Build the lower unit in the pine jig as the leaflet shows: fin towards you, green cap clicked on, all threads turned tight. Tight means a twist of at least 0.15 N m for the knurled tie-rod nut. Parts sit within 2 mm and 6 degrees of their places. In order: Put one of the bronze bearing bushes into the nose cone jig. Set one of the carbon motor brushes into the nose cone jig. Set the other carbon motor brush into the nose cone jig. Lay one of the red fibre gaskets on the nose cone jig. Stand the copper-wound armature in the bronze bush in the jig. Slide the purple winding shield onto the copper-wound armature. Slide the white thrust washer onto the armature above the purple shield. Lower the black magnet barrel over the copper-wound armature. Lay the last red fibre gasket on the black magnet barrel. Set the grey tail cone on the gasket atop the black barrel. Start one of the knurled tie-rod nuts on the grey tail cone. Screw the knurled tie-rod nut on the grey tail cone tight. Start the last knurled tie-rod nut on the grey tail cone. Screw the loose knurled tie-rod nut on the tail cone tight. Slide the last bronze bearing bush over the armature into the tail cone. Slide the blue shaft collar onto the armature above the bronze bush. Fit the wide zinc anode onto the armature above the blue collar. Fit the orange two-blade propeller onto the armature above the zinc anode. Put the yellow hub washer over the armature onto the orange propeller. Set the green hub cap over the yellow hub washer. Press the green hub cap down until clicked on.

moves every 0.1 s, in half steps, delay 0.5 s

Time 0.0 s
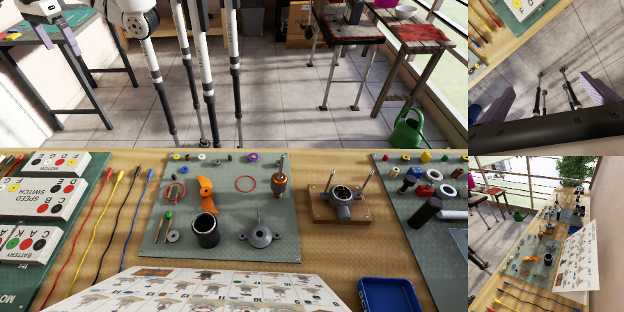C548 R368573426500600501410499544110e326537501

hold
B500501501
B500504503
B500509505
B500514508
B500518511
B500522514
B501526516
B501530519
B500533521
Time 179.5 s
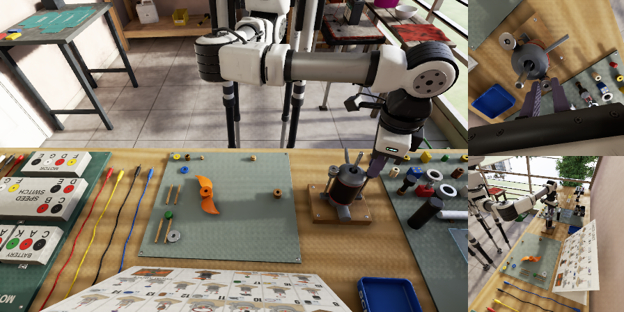C548 R566610338501600499545500589020e485560377

R500500500500522500500
R500500500500516500500
hold
hold
R500500500500502500510
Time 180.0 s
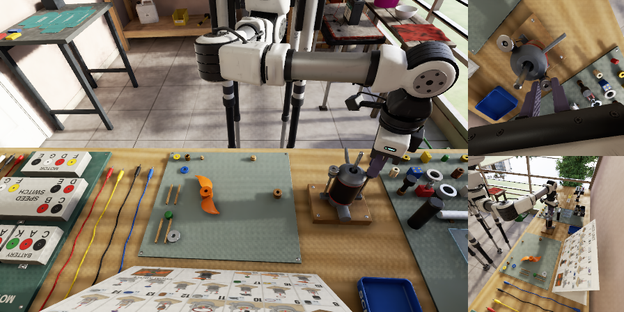C548 R566610338501600499553500585020e485560378

hold
hold
hold
R500496500
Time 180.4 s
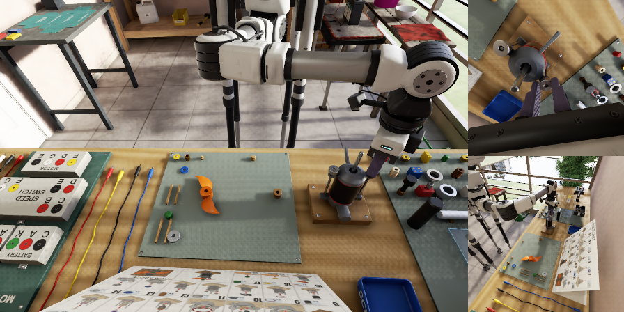C548 R566610338501600499558500581020e485560378

R500476500
R498450501
R490426501500498500500
R480414502500494500500
R475432501500482500500
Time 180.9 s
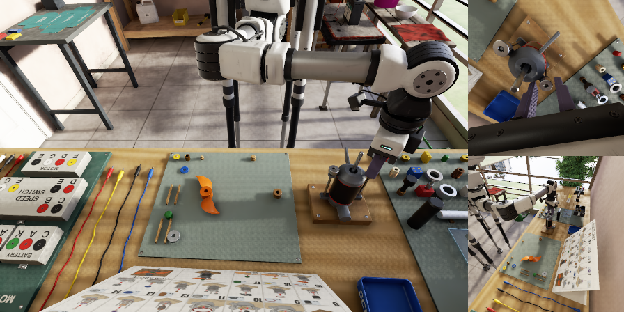C548 R566610338501600499559500581030e485559378

R475460501500470500500
R475478501501464502500
R473486501501462502500
R470492502500462500500
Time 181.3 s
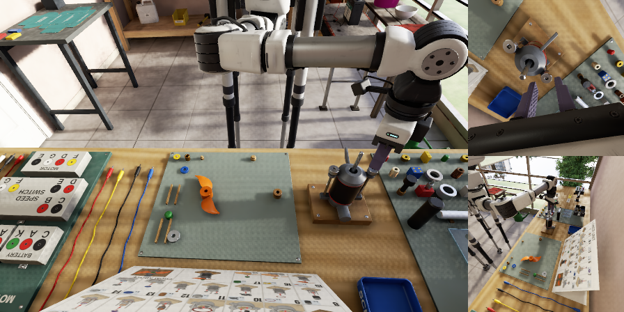C548 R565598338501600499558500581030e484553379

R465498502500462500500
R467504501500462500500e473490516
R471506500501462502500e478484517
R473508501499462502500e481496512
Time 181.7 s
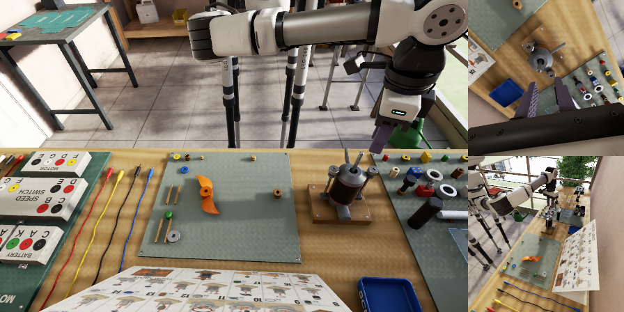C548 R559589339501600499539500592030e481551381

R475516501498464501500
R473542501500474500500
R473566501500486500500
R484576501
